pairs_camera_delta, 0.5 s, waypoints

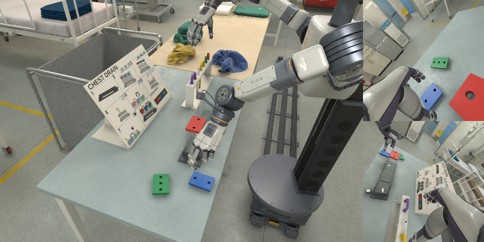R 98 -373 1126, -1 77 64, -71 44 -54, 96, tips 15 -12 123, 21 106 124, 4 106 125, -13 107 122, -28 104 102. L 69 122 833, -1 77 63, 66 -47 58, 82, tips 15 2 124, 24 -95 126, 6 -95 125, -10 -40 66, -22 -39 59. Camera 724, 0 -77 -63

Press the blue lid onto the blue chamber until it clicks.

R: position x=+0 y=+1 z=-1 thumb thumb_x=+0 thumb_y=+0 thumb_z=+0 | L: position x=+5 y=+59 z=+7 rotation rx=+0.3 ry=-13.9 rz=-11.4 grip=-1 index index_x=+0 index_y=-1 index_z=+0 middle middle_x=+0 middle_y=+0 middle_z=+0 ring ring_x=+0 ring_y=+0 ring_z=+0 little little_x=+0 little_y=+0 little_z=-1
